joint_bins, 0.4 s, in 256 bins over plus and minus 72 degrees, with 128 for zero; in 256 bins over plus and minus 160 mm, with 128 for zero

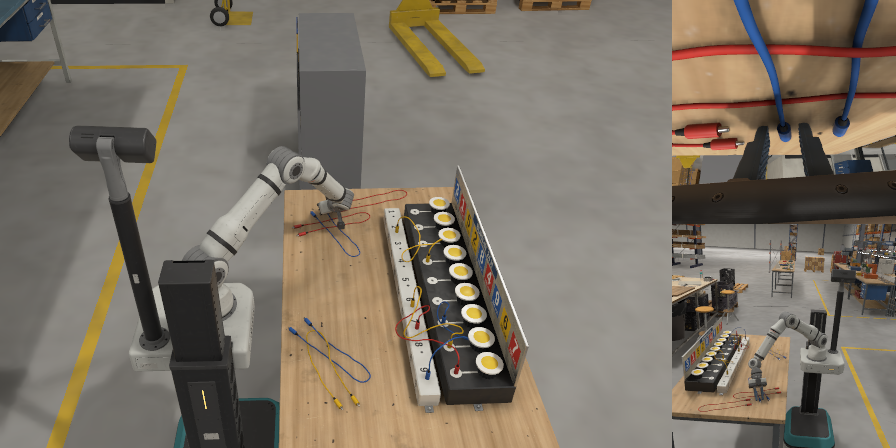R joints 47 52 89 70 44 57, 620 -383 16, 66 25 -71, -35 93 0, 28. Torso joints 550. Base. Camera -1344 -327 1480, 79 -4 -62, -4 -100 1

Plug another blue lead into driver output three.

128 128 128 128 128 128 0 128 128 128 128
